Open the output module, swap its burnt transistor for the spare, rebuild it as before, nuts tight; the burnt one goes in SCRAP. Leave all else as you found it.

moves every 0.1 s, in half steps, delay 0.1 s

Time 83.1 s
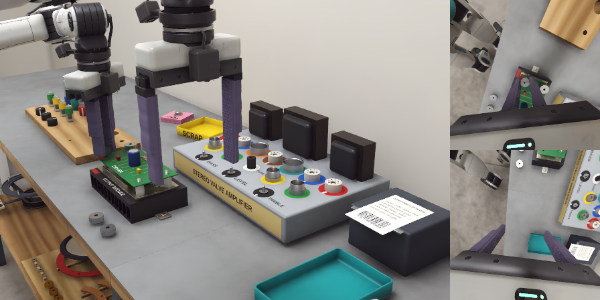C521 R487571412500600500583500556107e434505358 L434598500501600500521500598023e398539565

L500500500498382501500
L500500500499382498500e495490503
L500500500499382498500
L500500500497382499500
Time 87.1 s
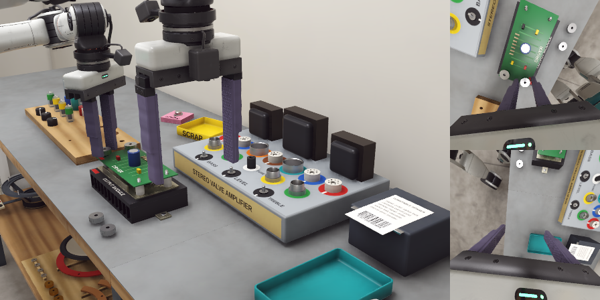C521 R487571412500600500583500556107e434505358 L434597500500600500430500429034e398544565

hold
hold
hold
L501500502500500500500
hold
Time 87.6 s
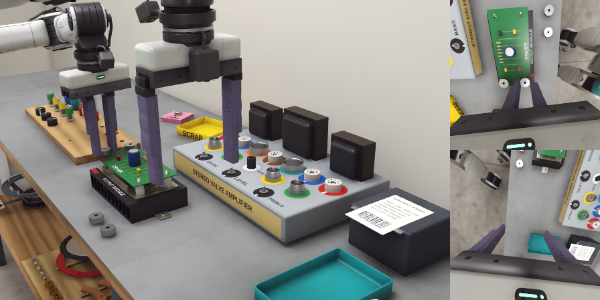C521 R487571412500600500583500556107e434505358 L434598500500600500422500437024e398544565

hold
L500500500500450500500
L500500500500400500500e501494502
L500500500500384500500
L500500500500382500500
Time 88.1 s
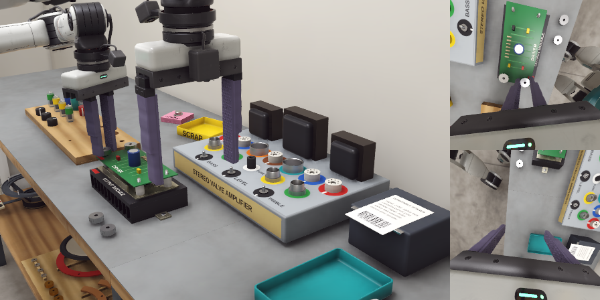C521 R487571412500600500583500556107e434505358 L434597500501600500460500408024e398543565

L500500500500382500500e498494501
L500500500498382501500
L500500500498382501500
L500500500500382500500e498490501
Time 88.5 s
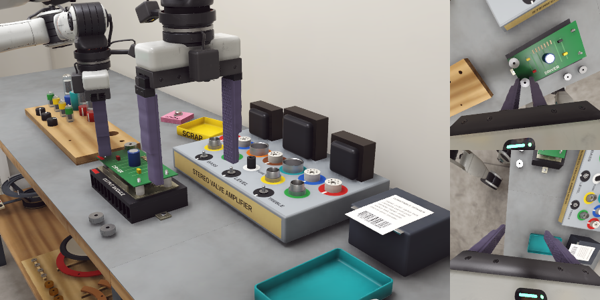C521 R487571412500600500583500556107e434505358 L434597500500600500546500411024e398542565

L500500500499380498500
L500500500499380498500
L500500500500382500500
L500500500500382500500
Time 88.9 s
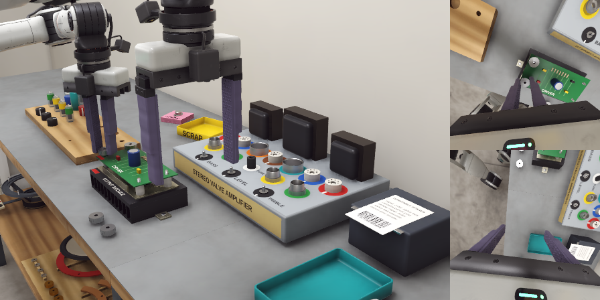C521 R487571412500600500583500556107e434505358 L434597500500600500598500480024e398541565

L500500500499382498500e495488503
L500500500499382498500
L500500500500382500500
L500500500500382500500
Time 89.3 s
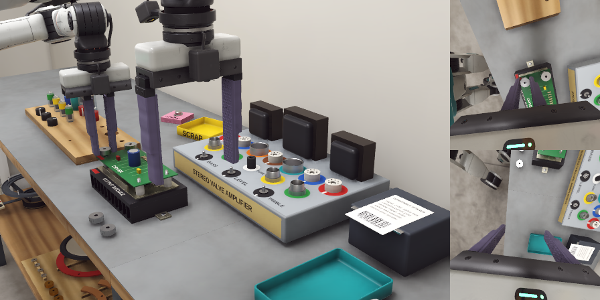C521 R487571412500600500583500556107e434505359 L434597500500600500577500563024e398539565

L500500500500380500500
L500500500500380500500e498490501
L500500500499382498500
L501500502499382498500
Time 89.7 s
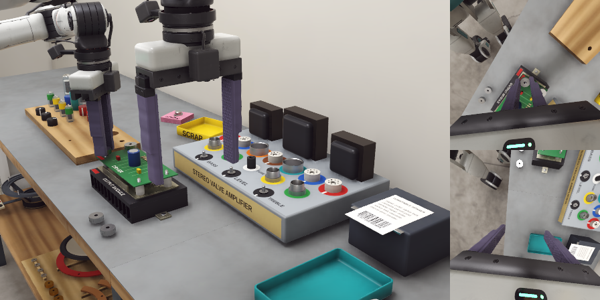C521 R487571412500600500583500556107e434505359 L434597500501600500488500599024e397538565

L501500502498382501500
L501500502498382501500
L501500502500382500500e498492501
L501500502500380500500
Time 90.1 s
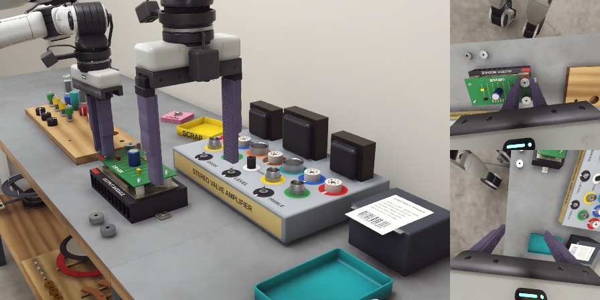C521 R487571412500600500583500556107e434505358 L434597500500600500422500562024e397537565

L501500502499380498500
L501500502499390498510e497490499
L501500502500432500500
L501500502500476500500
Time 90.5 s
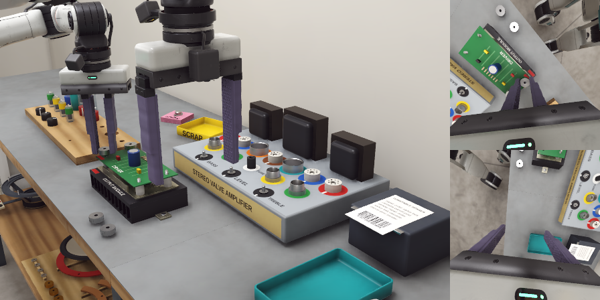C521 R487571412500600500583500556107e434505358 L434597500500600500401500485024e397536565

hold
L500500500499508498500
L499500498500548500500
L499500498502592499500
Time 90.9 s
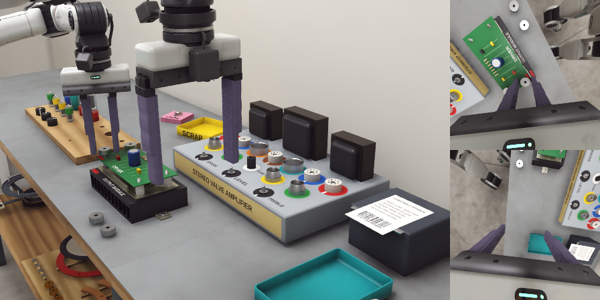C521 R487571412500600500583500556107e434505358 L434597500500600500401500487034e397536565

L502500499502612499500
L500500500500614500500e500502500
L500500500500614500500
L500500500500616500500
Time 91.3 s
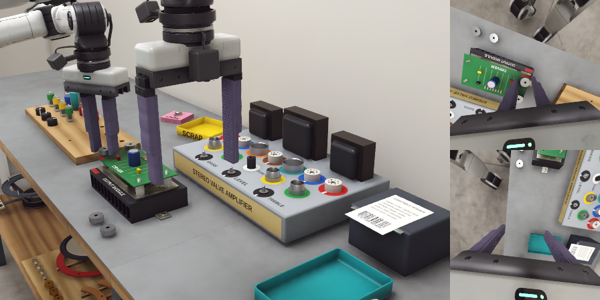C521 R487571412500600500583500556107e434505358 L434597500501600500423501564034e397537565

L498500501501616502500
L500500500502614499500e502504499
L500500500502614499500
L500500500500616500500
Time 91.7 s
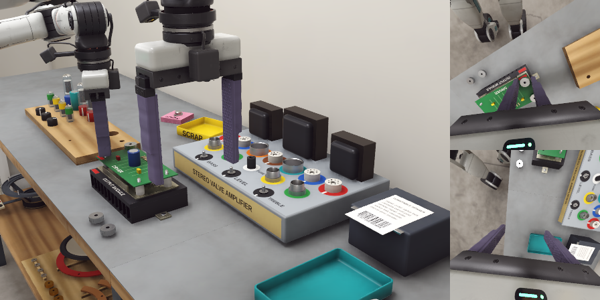C521 R487571412500600500583500556107e434505358 L434597500501600500499500600034e397539565

L500500500500616500500e502502496
L501500502502616499500
L500500500502616499500
L500500500500606500466
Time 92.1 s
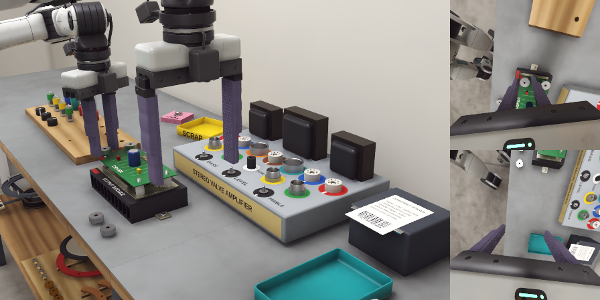C521 R487571412500600500583500556107e434505358 L434597500501600500576500565034e398540565

L500500500500566500500
L500500500500524500500
hold
L500500500500492500500
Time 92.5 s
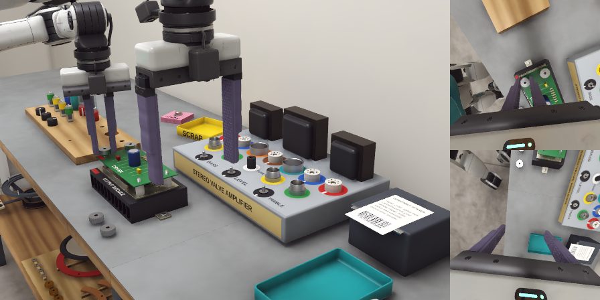C521 R487571412500600500583500556107e434505359 L434597500500600500596500529023e398541565

L500500500500452500500e498492501
L500500500500408500500
L500500500500388500500
L500500500500386500500
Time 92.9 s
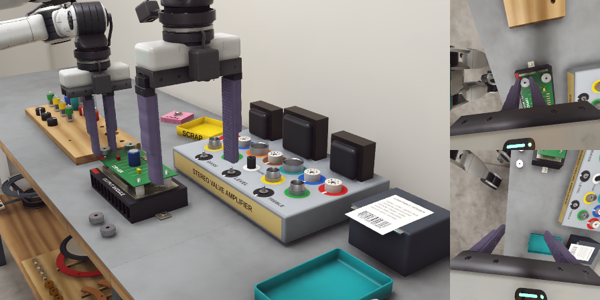C521 R487571412500600500583500556107e434505359 L434597500500600500573500569023e397540565

L500498500500384500500e498488501
L500498500500384500500
L501498502500384500500
L501498502500386500500
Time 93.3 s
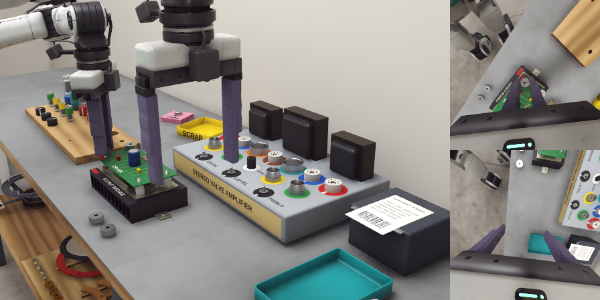C521 R487571412500600500583500556107e434505358 L434597500500600500494500600023e397538565

L501498502500384500500
L501496502499384498500e495490503
L501496502499384498500
L501496502500384500500
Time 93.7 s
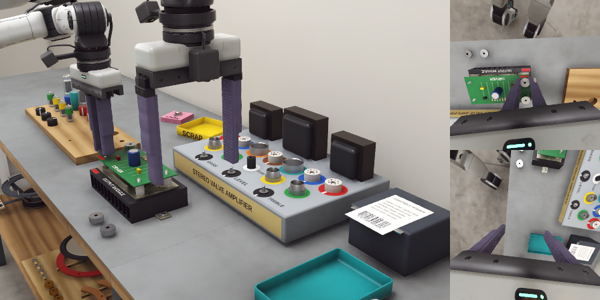C521 R487571412500600500583500556107e434505358 L434597500500600500420500560023e397537565

L501496502500384500500e497486502
L500498500500394500500
L500500500500434500500
L500500500500476500500
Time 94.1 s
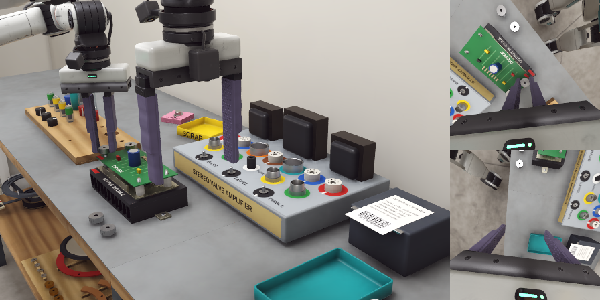C521 R487571412500600500583500556107e434505358 L434597500500600500401500485023e397535565

hold
hold
L492482498500516500500
L480466494500536500500
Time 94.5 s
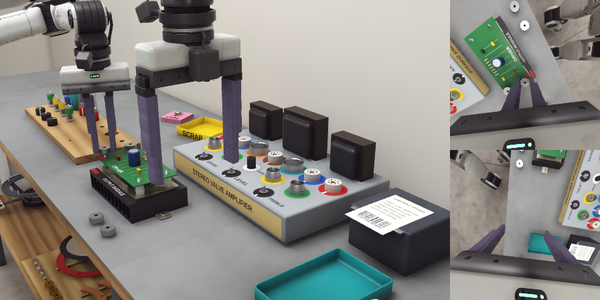C521 R487571412500600500583500556107e434505358 L434596500500600500402500482023e397534565

L460472489500564500500
L445490485500588500500
L443500484500598500500
L444506486501600502500
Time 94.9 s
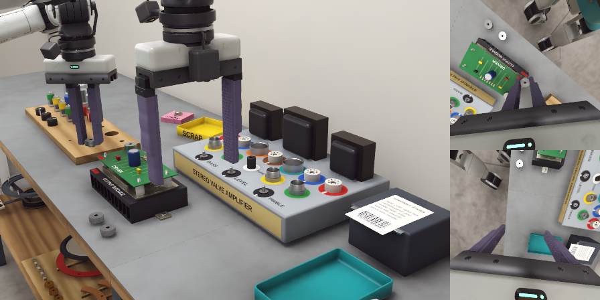C521 R487571412500600500583500556107e434505358 L425592497501600500406501535023e395534566

L452514488501602502500e497506502
L463522490501602502500
L474532493501602502500
L485542495501602502500
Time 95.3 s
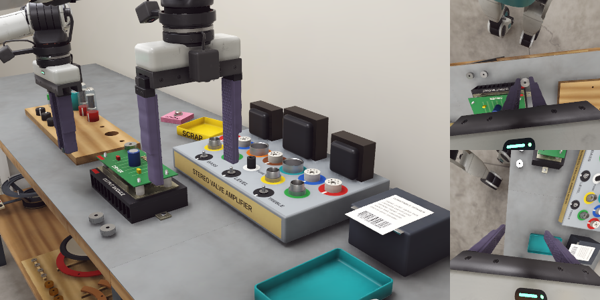C521 R487571412500600500583500556107e434505358 L415595495501600500457500590023e395538567

L493550497500600500500
Re500498500 L499554498500600500500e497530502
L500556500500602500500e495528503
L501554502500596500500e495526503
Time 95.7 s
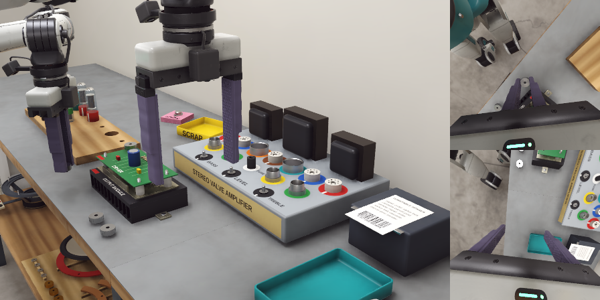C521 R487571412500600500583500556107e434505358 L414606494500600500531500595023e395545567

L500546500500558500500
L500534500500520500511
L500518500
hold
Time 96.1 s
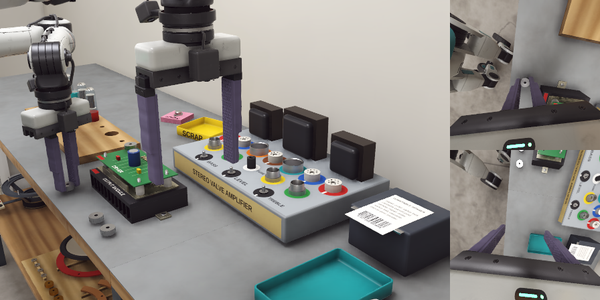C521 R487571412500600500583500556107e434505358 L414615494500600500563500578025e394548567

hold
hold
hold
L500466500499544498500
L500432500499586498500
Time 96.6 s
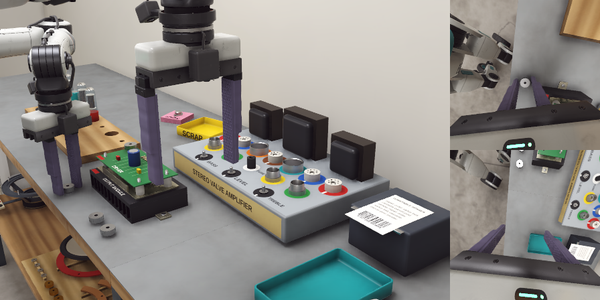C521 R487571412500600500583500556107e434505358 L414613494500600499572500569034e394547567

L500418500502602499500
L501420502503602501500
L507428503501602502500
L513438506500604500500e501474497
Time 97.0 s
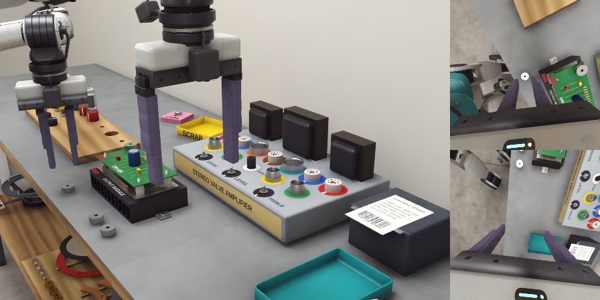C521 R487571412500600500583500556107e434505358 L414598495501600500600499510034e395540567

L529454512500604500500e501482497
L546470521502602499500
L561486526502602499500
L570496529502604499500
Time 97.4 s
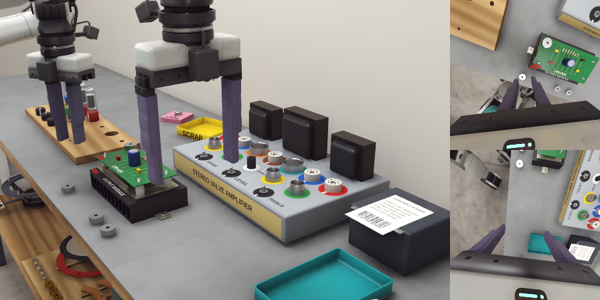C521 R487571412500600500583500556107e434505359 L422589498501600500578499437034e395539566

L574500531502604499500
L574500531502604499500e508502495
L570502529502604499500e505486497
L565508528501604497500e509492492
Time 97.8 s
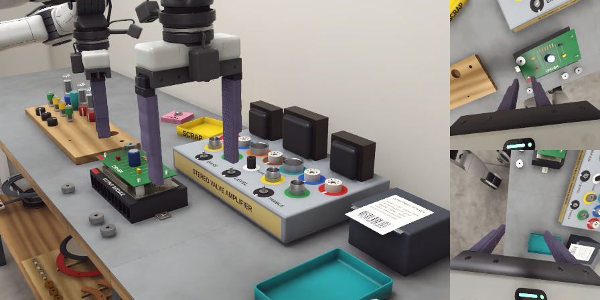C521 R487571412500600500583500556107e434505358 L438588505500600500511500401034e398539565

L545522519501604497500e505508497
L524534511501596497500e503520498
L509532504502560499500e498516504
L503526501
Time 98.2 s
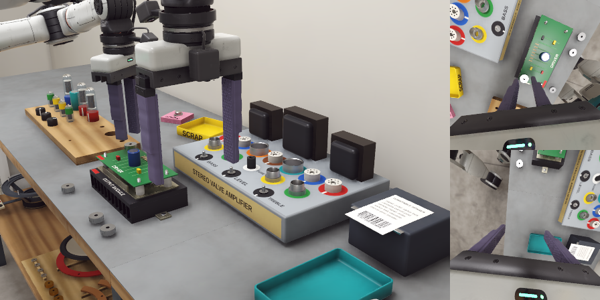C521 R487571412500600500583500556107e434504358 L446593508500600500443500418034e399542564

L500522500
L500518500499500498466
L500510500
L500504500
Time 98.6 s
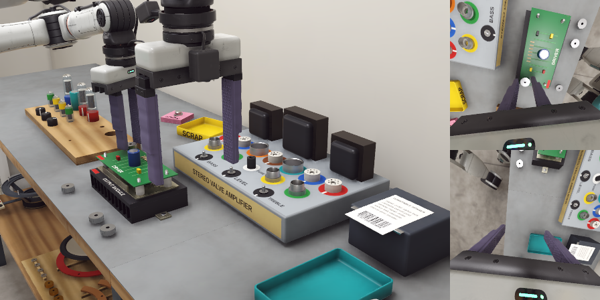C521 R487571412500600500583501556107e434504358 L446598508501600500440501420030e398543565

hold
hold
hold
L500500500500450500500
L500500500498402501500
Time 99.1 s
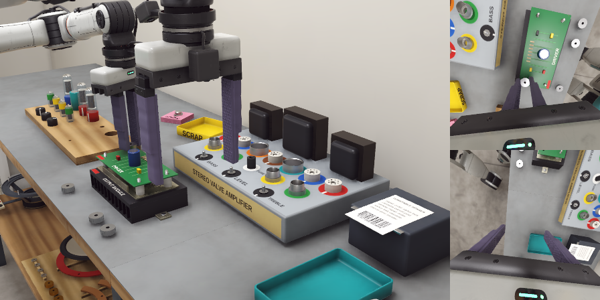C521 R487571412500600500583500556107e434504358 L446598508501600500444501417023e398544565

L500500500498384501500e501496502
L500500500498384501500
L500500500498384501500
L500500500498382501500
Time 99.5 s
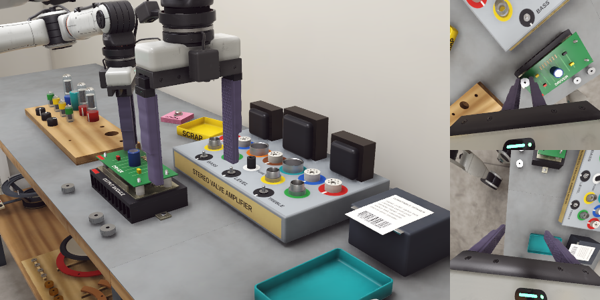C521 R487571412500600500583500556107e434504358 L446598508501600500526500403023e398543565

L500500500499382498500e499496503
L500500500499382498500
L500500500497382499500
Re498500501 L500500500497382499500e498494501
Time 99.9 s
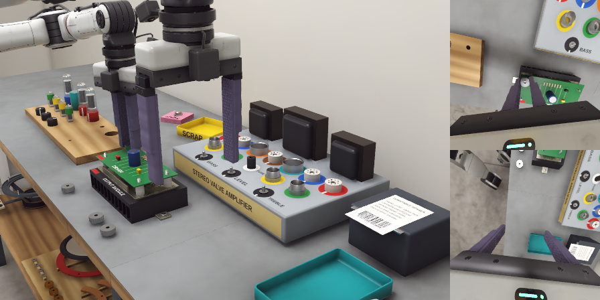C521 R487571412500600500583500556107e434504358 L446598508501600500591500459023e398543565

L500500500497384499500
L500500500500384500500
L502500499500382500500
L502500499498382501500e498494501
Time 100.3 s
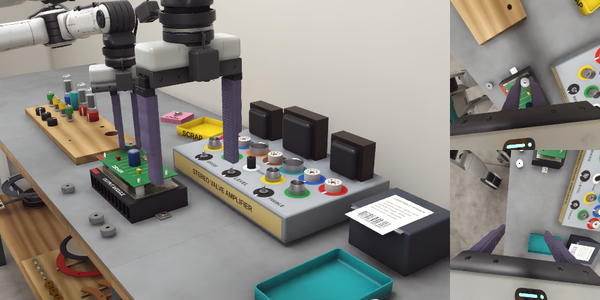C521 R487571412500600500583500556107e434504359 L446598508501600500590499544023e398542565

L502500499497382499500
L500500500499382498500
L500500500500382500500
L502500499498384501500e498492501
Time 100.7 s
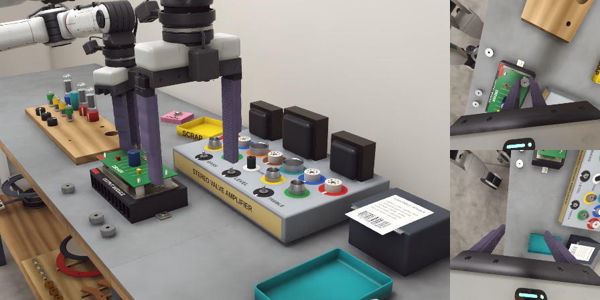C521 R487571412500600500583500556107e434504359 L446598508501600500522500598023e398542565

L502500499497384499500
L503500501497382499500
L501500502497382499500
L501500502499382498500
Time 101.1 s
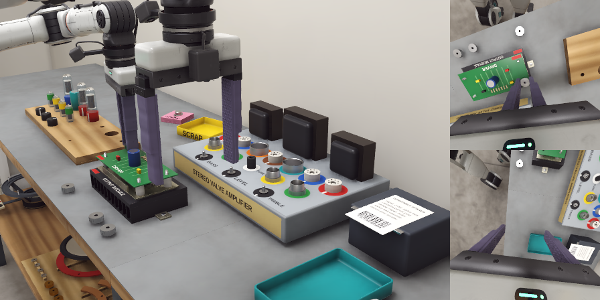C521 R487571412500600500583500556107e434504359 L446598508500600500439500579023e398541565

L501500502499382498500e497494502
L501500502499382498500
L501500502499382498500
L501500502499392498511
